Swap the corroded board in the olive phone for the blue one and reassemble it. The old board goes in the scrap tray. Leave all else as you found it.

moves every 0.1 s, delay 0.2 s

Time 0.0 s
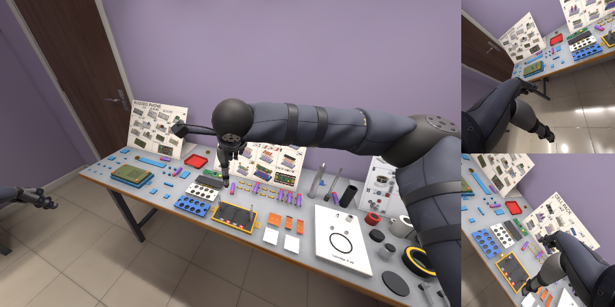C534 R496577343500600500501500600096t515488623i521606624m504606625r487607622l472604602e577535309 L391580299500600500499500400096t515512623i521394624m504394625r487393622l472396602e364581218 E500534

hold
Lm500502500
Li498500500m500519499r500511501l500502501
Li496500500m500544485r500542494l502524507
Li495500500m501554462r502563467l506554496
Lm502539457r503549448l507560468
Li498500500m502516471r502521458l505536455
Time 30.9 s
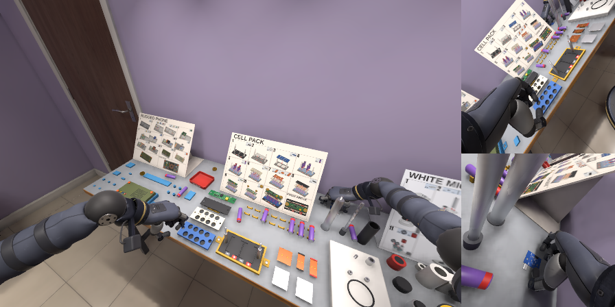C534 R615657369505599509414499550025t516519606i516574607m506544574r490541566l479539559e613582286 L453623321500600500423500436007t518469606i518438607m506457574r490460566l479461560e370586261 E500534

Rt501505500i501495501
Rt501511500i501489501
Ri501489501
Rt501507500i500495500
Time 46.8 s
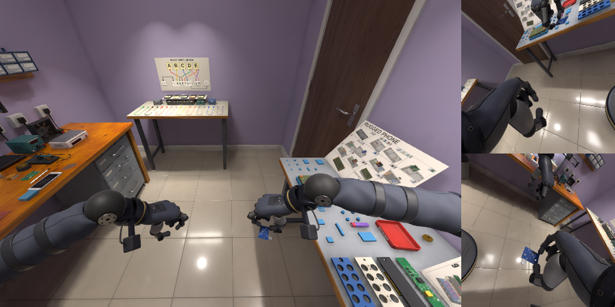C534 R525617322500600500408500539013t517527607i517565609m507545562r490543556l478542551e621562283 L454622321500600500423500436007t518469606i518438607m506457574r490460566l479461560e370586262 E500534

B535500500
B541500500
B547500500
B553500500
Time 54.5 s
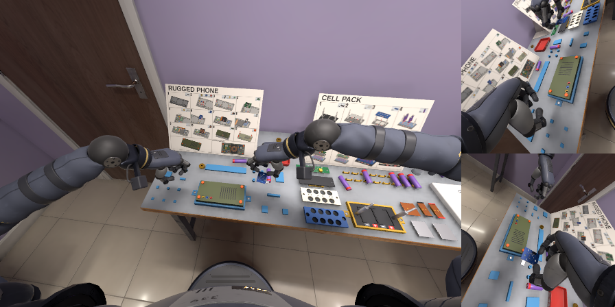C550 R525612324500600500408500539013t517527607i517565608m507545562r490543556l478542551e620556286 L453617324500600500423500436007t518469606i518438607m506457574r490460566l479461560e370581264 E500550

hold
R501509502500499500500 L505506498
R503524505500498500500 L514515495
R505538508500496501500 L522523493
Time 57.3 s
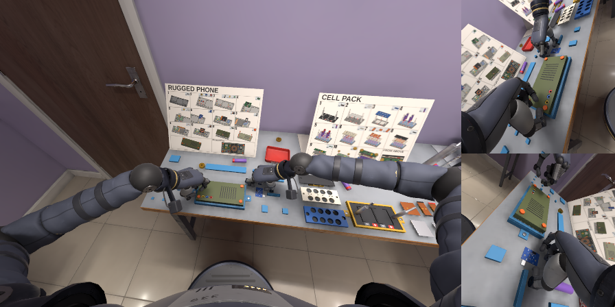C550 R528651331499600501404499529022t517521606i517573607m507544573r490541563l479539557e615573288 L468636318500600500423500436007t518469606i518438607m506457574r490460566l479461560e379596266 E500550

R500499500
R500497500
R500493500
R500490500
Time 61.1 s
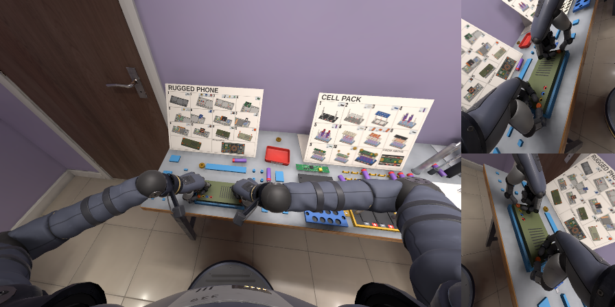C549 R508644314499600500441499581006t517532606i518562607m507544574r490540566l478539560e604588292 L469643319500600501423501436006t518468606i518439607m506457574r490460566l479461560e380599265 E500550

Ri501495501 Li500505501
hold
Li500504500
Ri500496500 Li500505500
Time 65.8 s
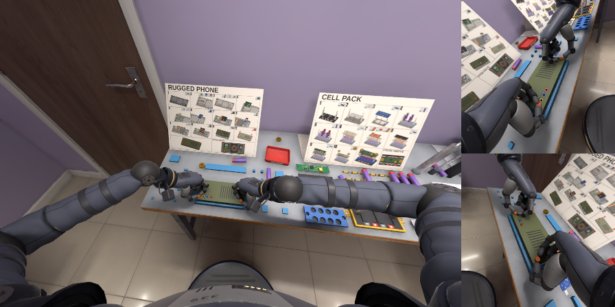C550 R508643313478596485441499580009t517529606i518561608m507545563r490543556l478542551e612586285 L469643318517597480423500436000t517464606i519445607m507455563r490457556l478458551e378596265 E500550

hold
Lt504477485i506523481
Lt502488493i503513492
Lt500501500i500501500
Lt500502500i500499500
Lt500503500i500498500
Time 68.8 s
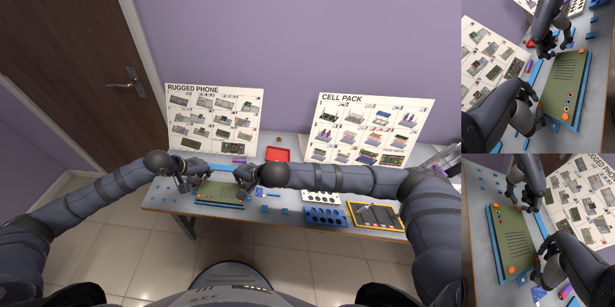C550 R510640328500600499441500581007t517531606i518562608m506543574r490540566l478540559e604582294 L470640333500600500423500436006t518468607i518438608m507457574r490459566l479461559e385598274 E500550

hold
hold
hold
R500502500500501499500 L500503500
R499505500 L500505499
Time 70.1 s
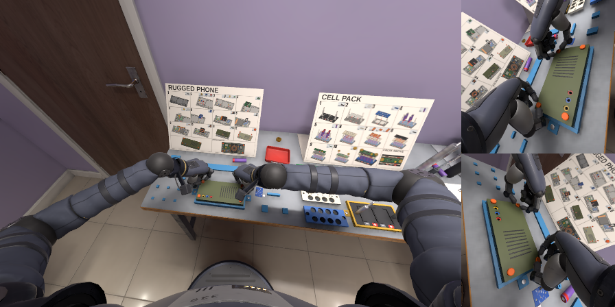C549 R510643329500600500442500581007t517531606i518562607m506543574r490540566l478540559e603585295 L470643334500600501423501436006t517468606i518438607m507457574r490459566l479461559e386600274 E500550

Rt500501501
Rt500498500i500496501 Lt500502500i500505500
Ri501496501
Ri501496500 Li501504500
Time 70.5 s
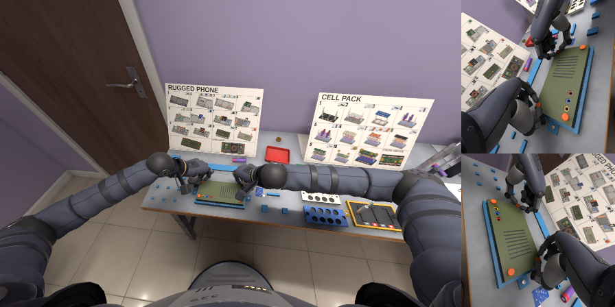C549 R510643329500600501442499581004t517533606i518560607m506543574r490540566l478540559e603585294 L470643334500600501423501436002t517466606i518440608m507457574r490459566l479461559e386600274 E500550

Ri500496500 L499505499i500504501
Ri500496500 Li500504501
Ri500496501 Lt501495498i501504498
Lt502484492i503513492m500500497r500500498l500499498
Ri500496501 Lt503476485i504519485r500500497l500500497
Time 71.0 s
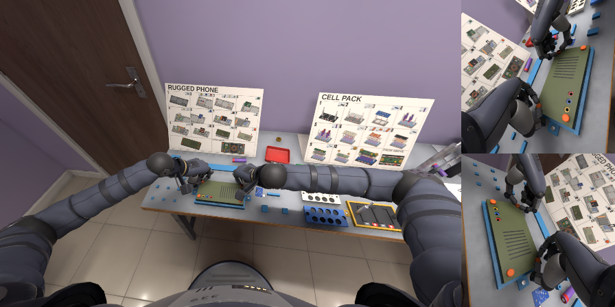C549 R509643329500600501442499581004t517531606i519556607m506543574r490540566l478540559e603585294 L471643334501600501423501436003t517468606i519444608m507457574r490459566l479461559e386600274 E500550

Ri500498500 Lm500500497r500500497l501500497
Rt501504499i501497499m500500499r500500499 Lt504476485i505521485m500500497r500500497l501499498
Rt501505499m500500498r500500498l501500499 Lt504476484i505522484m500500497r500500497l501499498
Lm500500497l500500498
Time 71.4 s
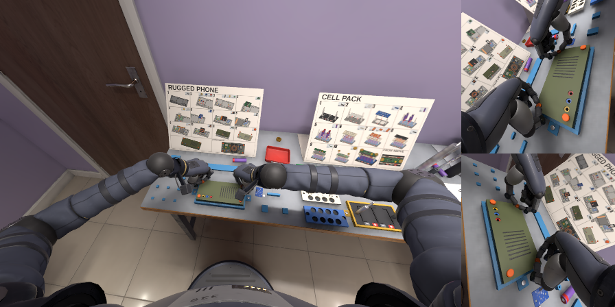C550 R510643330500600501442499581003t517530606i519554607m507543574r490540566l478540559e603585294 L471643334501600501423501436000t517465606i519444607m507457571r490459563l479461556e386600274 E500550

Rt500502499i500496499m500500498l501500498 Lt504475483i505523483m500500497r500500497l500500498
Rl500500499
Lt505474482i506524482m500500497r500499497l500499498
hold
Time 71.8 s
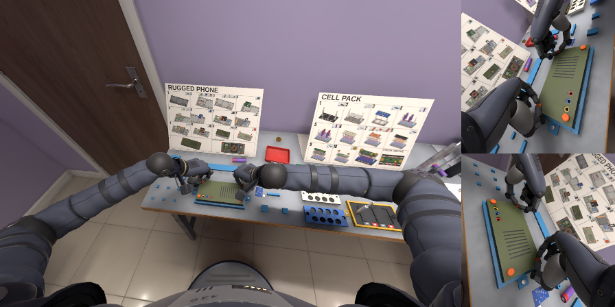C549 R510643329500600501442499581001t518533606i519555607m507543572r490540564l479540558e603585294 L471643334501600501423501436000t517465606i519444607m507456567r490459559l479460554e386600274 E500550

R501506499497500502500t500503498i501494498m500500499r500501499l500500499 Lt505474481i506524480m500499498
R502506500493500508500 Lm500499498r500499499l500499499
R502506500489500513500t500504498i501493497r500500498
R502506500488500514500
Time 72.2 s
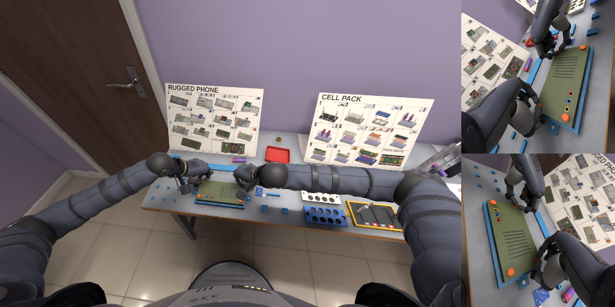C549 R510643329497600498441499581001t518533606i519555607m507543571r490541563l479540557e604584294 L471643334501600501423501436000t517465606i519444607m507456564r490459557l478459552e386600274 E500550

R502505501491500511500t500505497i501491495m500500499r500500499 Li506524481r500499499
R501505500495501506500
R501505500
Rt500506496i502489494m500500499l500500499
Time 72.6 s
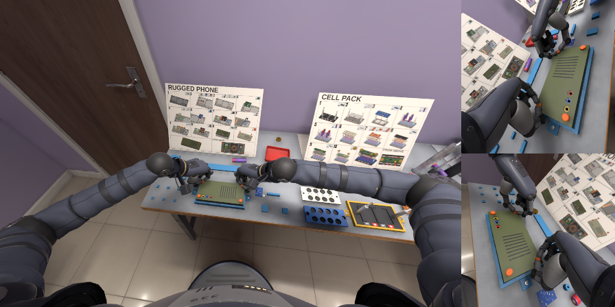C549 R509643329479597485441500581001t518534606i519556608m507543570r490541562l478540557e609583290 L471643334501600501423501436000t517465606i519444607m507455563r490457556l478458551e386600274 E500550

hold
R501505500498500502500t501508496i503488493r500501499
R501505500495500506500
R502505501494500506500
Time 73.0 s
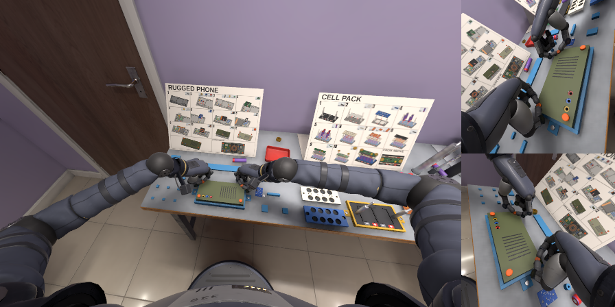C549 R509643329478596485442500581001t518534606i519556608m507543569r490541562l478540556e609583290 L471643334501600501423501436000t517465606i519444607m507455563r490457556l478458551e386600274 E500550

Rt500509495i503487492m500500499l501501499
R501505500499500501500
Rt500510494i503486491r500500499
hold
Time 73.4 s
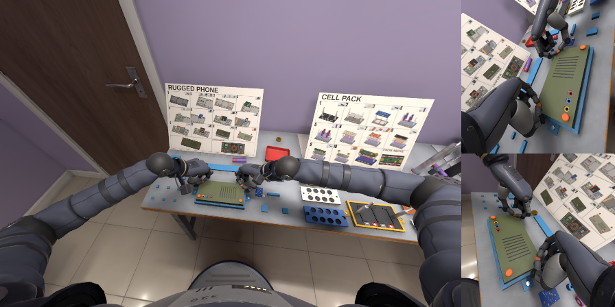C549 R509643329472594480441500581000t518534606i519555607m507543569r490542561l479540555e610582289 L471643334501600501423501436000t517465606i519444607m507455563r490457556l478458551e386600274 E500550

R500501501t500511494i503485491m500501499l500500499
hold
Rt500513493i503484489r499500499
hold
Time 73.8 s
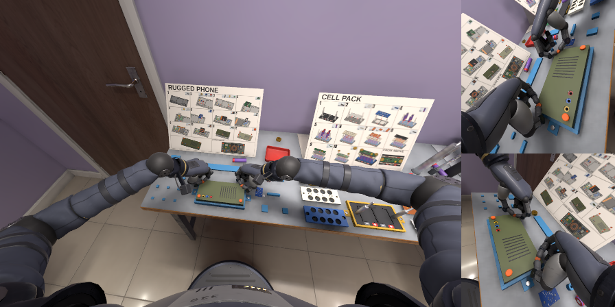C549 R509643329472594480441500581000t518534606i519555608m507544568r490542560l479540554e611582289 L471643334501600501423501436000t517465606i519444607m507455563r490457556l478458551e386600274 E500550

R500500501t500514492i503483488m500500499
hold
Rt501515491i504482487r500500499
hold
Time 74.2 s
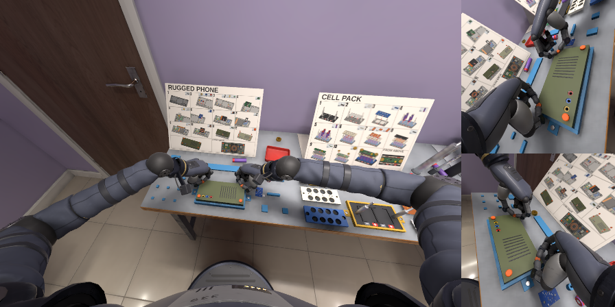C549 R509643329472594480441500581001t518534606i519555608m507544567r490541560l479540554e610582289 L471643334501600501423501436000t517465606i519444607m507455563r490457556l478458551e386600274 E500550

Rt501512494i503486491 L499506499497499500500
Rt500503499i501496498 L498506500492500496500
Rt500499500i501501500r500500501 L498506501488500491500
Rt500497500i501502500 L498506501486500489500
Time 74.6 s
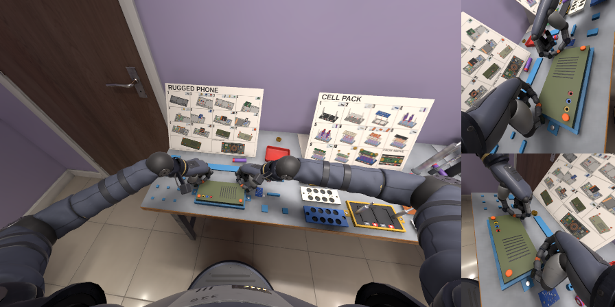C549 R509643329472594480441500581001t518534606i519555608m507544566r490541559l479540554e610582289 L471643334501600500423501436000t517465606i519444607m507455563r490457556l478458551e386600274 E500550

Rt500496501i500503500 L498505501486500490500
Rt500496501i500504500 L498505500491500494500
R500501500t500498500i499505500m500500501l500500501 Lt503476483
Rt499498499 L500504499
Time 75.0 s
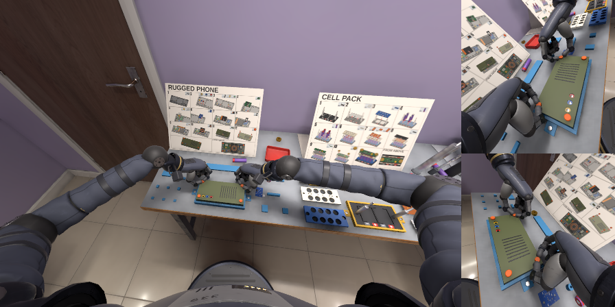C550 R509643329472594480442500581005t518531607i519557608m507544566r490541560l479540554e611582289 L471643334515597482423500436000t518464605i519445607m507455563r490457556l478458551e386599274 E500550

hold
Ri500501500
Rt500502500
hold
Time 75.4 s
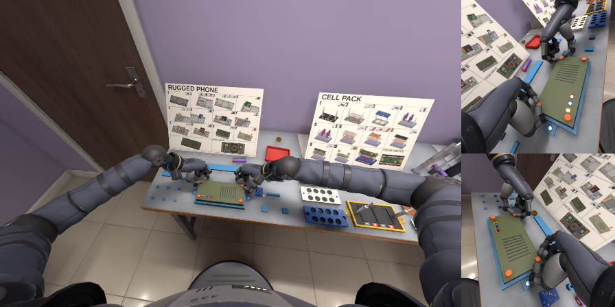C550 R509643329472594480441500581009t517529606i519562608m507544567r490541560l478540555e611582289 L471643334517597480423500436000t518464605i519445607m507455563r490457556l478458551e386599274 E500550

hold
L500500500500500500500
hold
hold
hold
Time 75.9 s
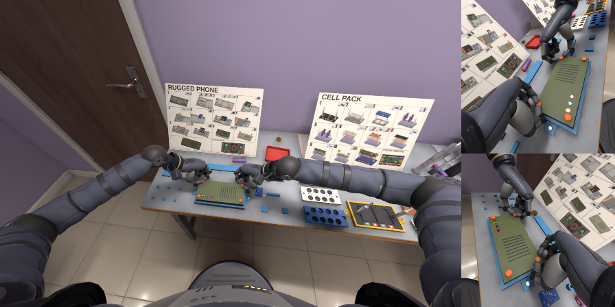C550 R509643329472594480441500581007t518531606i519562608m507544567r490541560l478540555e611582289 L471643334517597480423500436000t518464605i519445607m507455563r490457556l478458551e386599274 E500550

L500500500
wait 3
Lt502480487i505519486
Lt501492496i502508496
Lt500501500i500500501
Lt500502500i500499500
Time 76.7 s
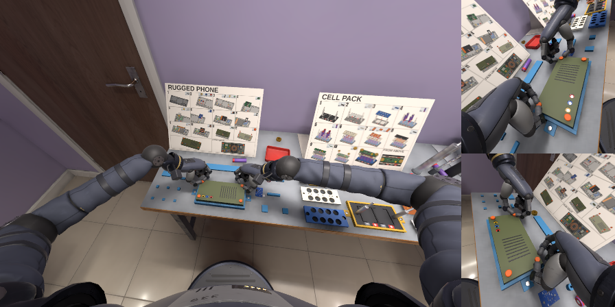C550 R509643329472594480442500581007t518531606i519562608m507544567r490541560l478540555e611582289 L471643334517597480423500436000t518464605i519445607m507455563r490457556l478458551e385599274 E500550

Lt500503500i499498499
Lt500504500i499497499
hold
hold
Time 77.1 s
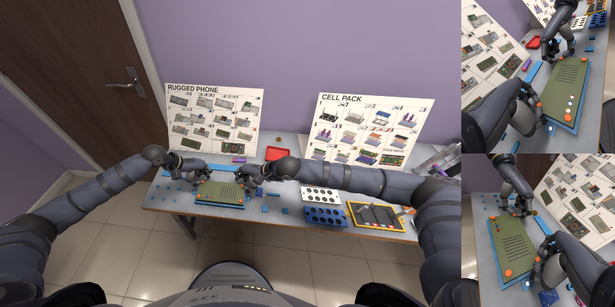C550 R509643329472594480441500581007t518531606i519562608m507544567r490541560l478540555e610582289 L471643334517597480423500436002t518466606i519443608m507455563r490457556l478458551e385599274 E500550

Lt500502500i500499500
hold
Lt500501500
hold
Lt500499500
hold
L500499500
R500499499500500499500 L500498499
R500497498503500495500 L501496499504500504500t500499500i500499500m500501503r500501502l500501501
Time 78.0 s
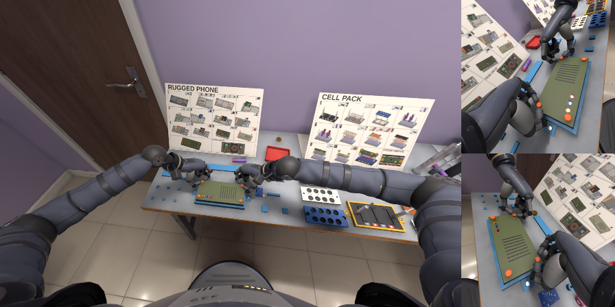C550 R509643329472594479441500581007t518531606i519562608m507544567r490541560l478540555e611582289 L471643334517597480423500436007t518470605i518440607m507455563r490457556l478458551e386599274 E500550

R499495498507500490500 L501494498510500509500i500498501m500501506r500503503l500501503
R498494498509500488500i499500500m500499503r500500502l501499502 L502492497514500512500t499500501m500500506r500502506
R497495499510500487500m500499505r500499504l501498503 L503492497514499511500t499504501i499495501m499500506r500501504l501501506
R497495499510500487500m500500505r500499504 L507488497507496504500t498512502i498488500m499500505
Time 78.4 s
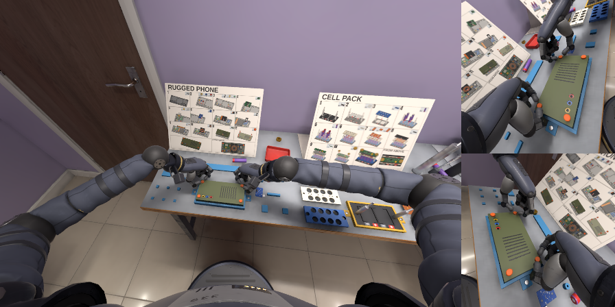C550 R510642328479596484442501581007t518531606i519562608m507544567r490541560l478540555e610582289 L471642333511598486423500436006t518469605i518439607m507457566r490459558l478459552e385598274 E500550

R498495498509500487500t500497501i500504500m500500504r500499503l500500502 L512484496499492495500t498515502i498484502m500500504r500500502l500500503
R500493499505504494500t499489502i499512500r500500502 L516486495495489490500t498513502i498488502r500500502l500500502
R501491499501508502500t497483506i497519506l500500501 L519491493494488489500r500500502
R503491498499509506500t497482512i497522516r500500501l500500501 L520495493493487489500m500500501r500500502
